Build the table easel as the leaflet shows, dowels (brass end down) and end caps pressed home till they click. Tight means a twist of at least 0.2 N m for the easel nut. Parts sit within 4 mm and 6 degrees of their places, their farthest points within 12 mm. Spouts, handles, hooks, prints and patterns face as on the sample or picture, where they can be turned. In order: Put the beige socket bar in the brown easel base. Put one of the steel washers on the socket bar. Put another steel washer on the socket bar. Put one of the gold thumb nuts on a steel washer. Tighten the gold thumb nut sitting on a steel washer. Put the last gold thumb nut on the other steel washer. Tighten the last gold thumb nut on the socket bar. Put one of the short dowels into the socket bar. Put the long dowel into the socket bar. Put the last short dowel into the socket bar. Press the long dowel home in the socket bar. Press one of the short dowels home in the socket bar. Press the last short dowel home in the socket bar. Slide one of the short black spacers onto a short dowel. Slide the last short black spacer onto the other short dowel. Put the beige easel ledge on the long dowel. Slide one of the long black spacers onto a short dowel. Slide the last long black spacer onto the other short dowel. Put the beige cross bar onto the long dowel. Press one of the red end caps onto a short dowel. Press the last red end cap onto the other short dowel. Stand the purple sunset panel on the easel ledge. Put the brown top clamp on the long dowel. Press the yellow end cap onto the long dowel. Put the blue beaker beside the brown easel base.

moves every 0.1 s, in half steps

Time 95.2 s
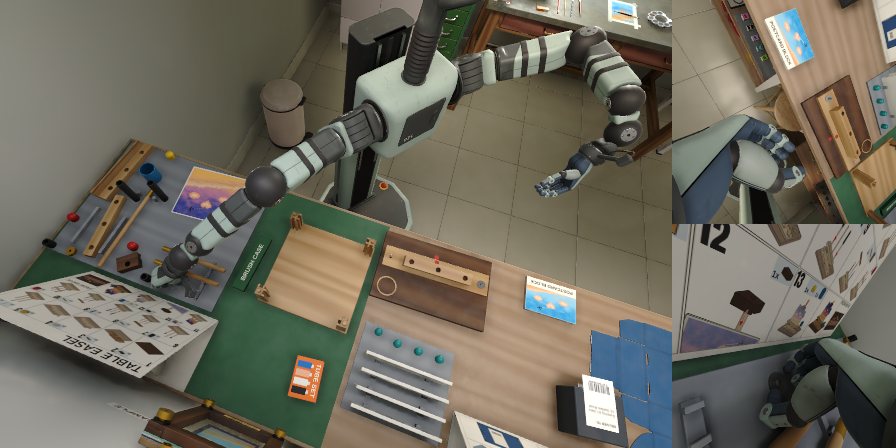C566 R391739306500600500401500484015t514520591i514558591m505537562r492534555e470655342 L647680358407529477466409524019t512477605i518445605m504445605r490444602e676640445

Rt500502499i500495500
Ri500495500
Rt500503500i500495501
Rt500503500i500495500
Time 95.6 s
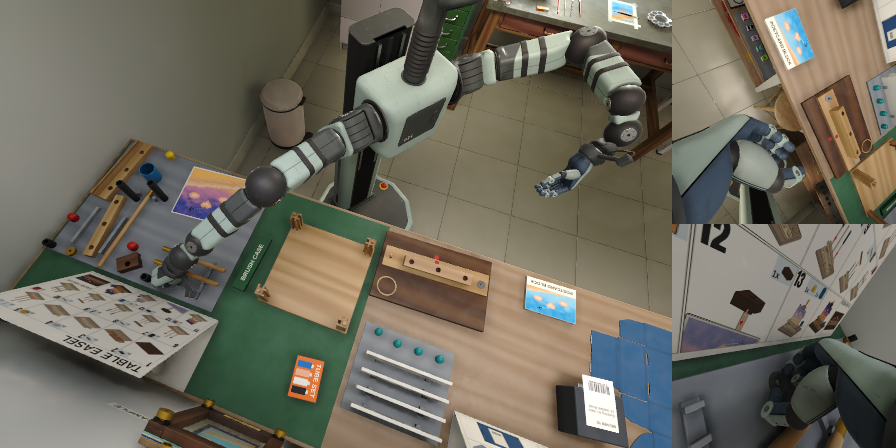C566 R391739306500600500401500484011t514522590i515554591m505537562r492534555e470655342 L647680358407529477466409524019t512477605i518445605m504445605r490444602e676640445

Rt500501500i500499500
R501502503t500503498i501497497m500500498r500500498
Rm500500497
Rt501505498i501495498r500500497
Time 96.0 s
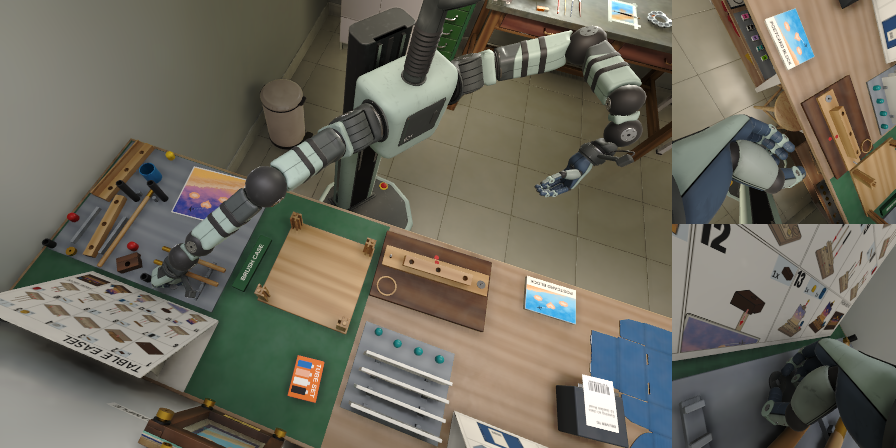C566 R391739306500600500401500484010t514523591i515554591m505537560r492534554e470655342 L648680358407529477466409524019t512477605i518445605m504445605r490444602e676640445

Rm500500497
Rr500500498
Rm500500497r500500498
hold
R499498502t500504498m500500498r500500498
